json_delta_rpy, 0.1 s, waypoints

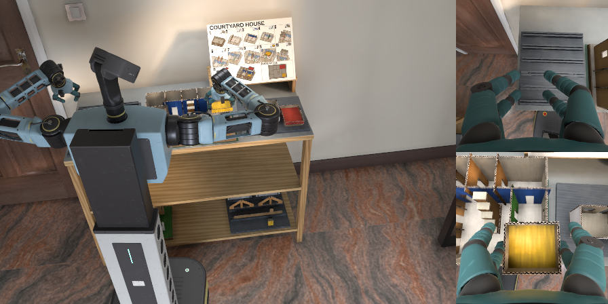R 526 -304 173, 54 10 -84, 18 -98 0, 112, tips 19 -64 131, 19 64 131, -19 53 134, -19 -54 134. L 451 341 260, 52 9 -85, 18 -98 0, 35, tips 19 26 131, 19 -26 131, -19 -26 131, -19 26 131. Base. Camera -1145 -448 1307, 76 6 -65, 4 -100 -4

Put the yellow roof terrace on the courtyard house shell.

{"right": {"position": {"x": -0.9, "y": -1.6, "z": -0.1}, "rotation": {"roll": -0.1, "pitch": 0.0, "yaw": 0.0}, "grip": 0.99, "thumb": {"thumb_x": 0.0, "thumb_y": 0.8, "thumb_z": 0.2}, "index": {"index_x": 0.0, "index_y": 0.1, "index_z": 0.0}, "middle": {"middle_x": 0.0, "middle_y": -7.7, "middle_z": 1.8}, "ring": {"ring_x": 0.0, "ring_y": 8.2, "ring_z": 1.6}}, "left": {"position": {"x": -1.0, "y": -1.7, "z": 1.0}, "rotation": {"roll": 0.2, "pitch": -0.1, "yaw": 0.0}, "grip": 0.33, "thumb": {"thumb_x": 0.0, "thumb_y": 0.7, "thumb_z": -0.1}, "index": {"index_x": 0.0, "index_y": -1.2, "index_z": -0.5}, "middle": {"middle_x": 0.0, "middle_y": -1.2, "middle_z": -0.5}, "ring": {"ring_x": 0.0, "ring_y": 0.2, "ring_z": 0.0}}, "base": {"forward": 1.4, "left": 10.3, "turn_left": -1.1}}
